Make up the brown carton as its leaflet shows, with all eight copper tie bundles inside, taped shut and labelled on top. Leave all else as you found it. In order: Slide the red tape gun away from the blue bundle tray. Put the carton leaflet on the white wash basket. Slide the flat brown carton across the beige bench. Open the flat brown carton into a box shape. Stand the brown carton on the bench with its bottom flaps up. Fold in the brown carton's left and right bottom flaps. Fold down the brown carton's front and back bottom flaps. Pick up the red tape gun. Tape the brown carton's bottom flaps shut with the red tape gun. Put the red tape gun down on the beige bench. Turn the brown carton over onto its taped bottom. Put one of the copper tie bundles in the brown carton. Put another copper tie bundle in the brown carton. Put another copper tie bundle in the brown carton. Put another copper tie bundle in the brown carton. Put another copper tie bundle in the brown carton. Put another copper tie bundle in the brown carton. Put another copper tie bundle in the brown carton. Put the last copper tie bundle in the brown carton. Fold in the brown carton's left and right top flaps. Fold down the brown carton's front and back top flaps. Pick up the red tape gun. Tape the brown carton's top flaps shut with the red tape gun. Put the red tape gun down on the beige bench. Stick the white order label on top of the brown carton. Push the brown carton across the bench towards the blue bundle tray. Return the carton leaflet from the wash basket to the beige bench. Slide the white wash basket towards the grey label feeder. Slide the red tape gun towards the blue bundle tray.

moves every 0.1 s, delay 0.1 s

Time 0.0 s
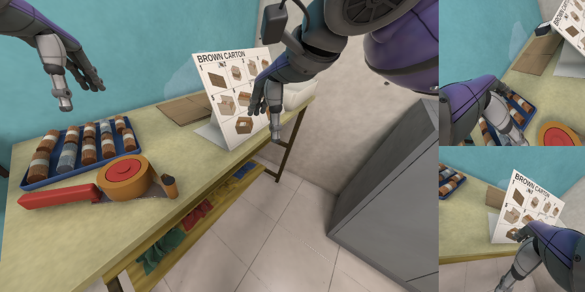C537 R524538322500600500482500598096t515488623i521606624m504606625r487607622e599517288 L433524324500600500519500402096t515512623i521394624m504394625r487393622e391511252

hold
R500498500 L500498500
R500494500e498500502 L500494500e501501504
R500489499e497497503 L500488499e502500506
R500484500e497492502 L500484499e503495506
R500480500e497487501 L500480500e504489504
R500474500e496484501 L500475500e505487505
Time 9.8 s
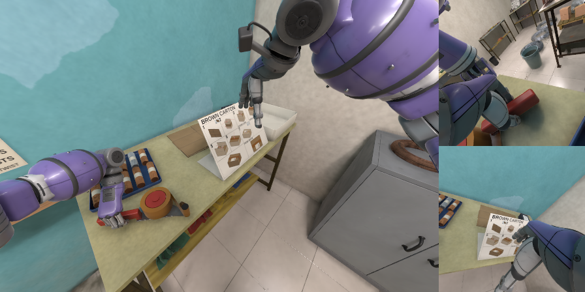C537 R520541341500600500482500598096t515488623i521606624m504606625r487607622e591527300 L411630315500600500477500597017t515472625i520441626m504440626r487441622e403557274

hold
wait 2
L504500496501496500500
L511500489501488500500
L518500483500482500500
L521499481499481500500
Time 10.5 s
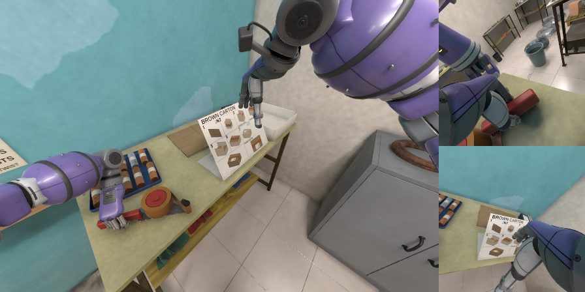C537 R520541341500600500482500598096t515488623i521606624m504606625r487607622e591527300 L414630312500600501467499594017t516472625i520441626m504441626r487441622e401557271

L522499482500481500500
L521499483500480500500e483499481
L522500483500480499500e485498481
L522500484500480499500t500478493m500506498r501503499
L524499485500480499500
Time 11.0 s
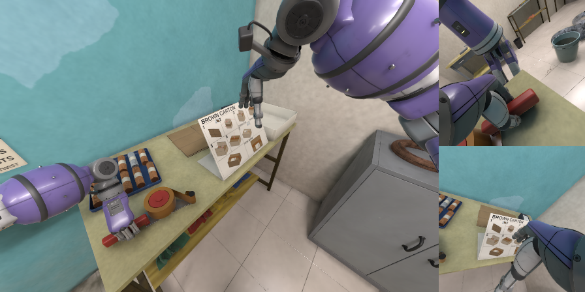C537 R520541341500600500482500598096t515488623i521606624m504606625r487607622e591527300 L425630303500600500437499578017t516472625i520441626m504441626r487442622e393558261

L524500486500481500500
L524499487500481500500
L524500488500480499500
L525500488500480499500
L526500489500480500500
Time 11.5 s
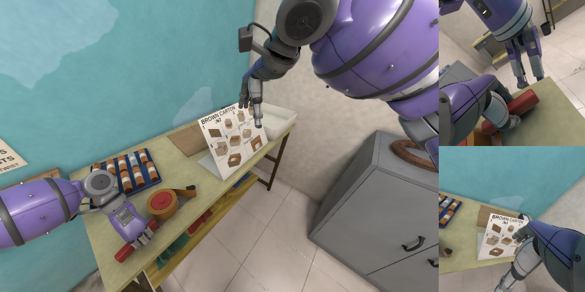C537 R520542341500600500482500598096t515488623i521606624m504606625r487607622e591527300 L436630297499600500417499555017t515473625i520441626m504441626r488441622e387558252

L526500490500481500500
L526500492500481499500
L526500493500481499500e496498493
L526500493500480500500
L526500494500480500500
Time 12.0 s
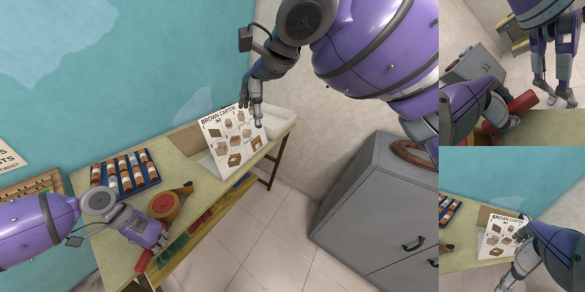C537 R520541341500600500482500598096t515488623i521606624m504606625r487607622e591527300 L450630292499600500402499520017t515473625i520441626m504441626r488441622e385559247

L526500495500480500500
L527500496500480500500
L526500497500481499500
L526500498500481499500
L526500499500480500500
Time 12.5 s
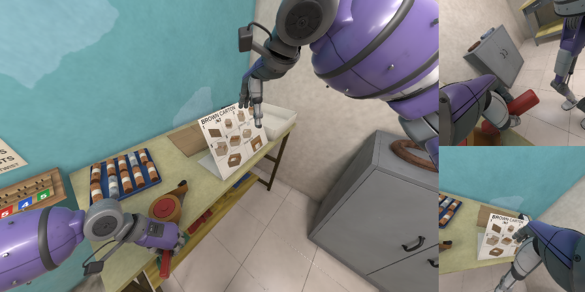C537 R520541341500600500482500598096t515488623i521606624m504606625r487607622e591527300 L462630290499600500401499489017t515473625i520441626m504441626r487441622e385560246

L525500500500481500500
L525500500500480500500
L519500501500484500500
hold
L502499501
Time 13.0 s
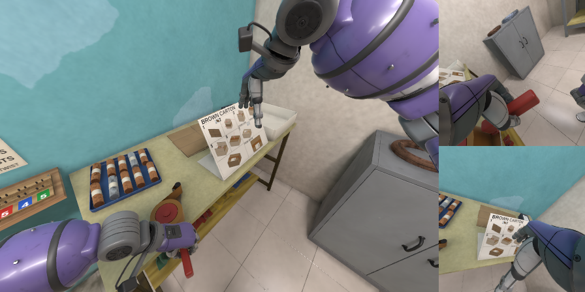C537 R520541341500600500482500598096t515488623i521606624m504606625r487607622e591527300 L475630290499600500410500457017t514473625i520441626m504441626r487441622e388567248

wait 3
Lt501483495i500508497m500505498r500503499
Lt500494499i500503499m500502499r500501500
Lt500501500i500499500m500499500r500499500
Lt500501500i500499500m500499500r500499500
L500500500t500501500i500498500m500498500r500498500
Lt500502500i500498500m500498500r500497500
Lt500505500i500493500m500493500r500493500
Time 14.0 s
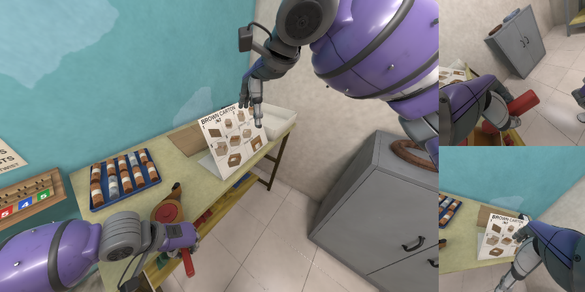C537 R520541341500600500482500598096t515488623i521606624m504606625r487607622e591527300 L475630290499600500410500457021t515475625i521439626m504439626r487439622e389567248

Lt500509499i500488499m500488499r500488499
Lt500512499i500484499m500486499r501489499
Lt500514500i500483500m500484500r500487500
Lt500514500i500485500m500484500r500486500
Lt500508500r500487500
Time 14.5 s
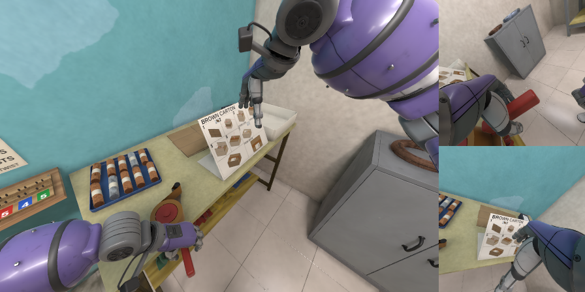C537 R520541341500600500482500598096t515488623i521606624m504606625r487607622e591527300 L475630290499600500410499457051t515488624i521421625m504422626r488424622e389567248

Lt500502500
Lm500499500
hold
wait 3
L500497500
L500481500e496489503
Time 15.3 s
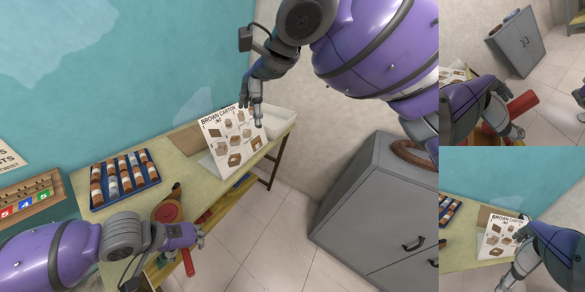C537 R520541341500600500482500598096t515488623i521606624m504606625r487607622e591527300 L475630290499600500410499457068t514495625i521412625m504412626r488411622e389567248

L500463500e493481505
L500452500
L500452500
L500452500
L500455500
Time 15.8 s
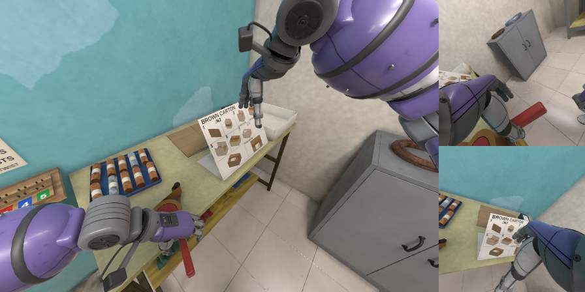C537 R520541341500600500482500598096t515488623i521606624m504606625r487607622e591527300 L476613290499600500410500457068t515495625i521412625m504412626r488411622e386559250

L500470500
L500489500
hold
hold
L500500500
